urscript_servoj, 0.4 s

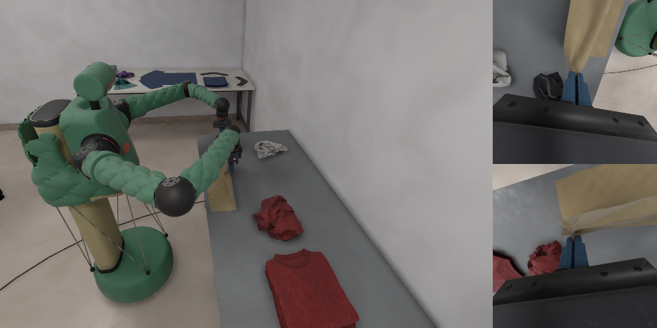R joints 111 51 -106 119 101 -84 65, 671 -207 1042, 0 0 -100, -1 100 0, 2. L joints 91 46 -82 118 -87 97 -22, 673 149 1037, 0 0 -100, -100 7 0, 2. Torso joints 628. Base. Camera 492 -1208 1814, 20 79 -58, 98 -21 5
servoj([1.9354, 0.8934, -1.8515, 2.0700, 1.7632, -1.4685, 1.1292]) # right
rq_move(250) # right
servoj([1.5817, 0.8079, -1.4353, 2.0546, -1.5099, 1.6901, -0.3898]) # left
rq_move(250) # left
set_torso([0.628])
set_base([0.000, 0.000, 0.0000])

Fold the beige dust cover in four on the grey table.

servoj([1.9937, 0.8399, -1.8103, 1.9287, 1.8492, -1.5493, 1.0462]) # right
rq_move(255) # right
servoj([1.6559, 0.7607, -1.3974, 1.9132, -1.4427, 1.7621, -0.4662]) # left
rq_move(242) # left
set_base([0.000, 0.000, -0.0001])
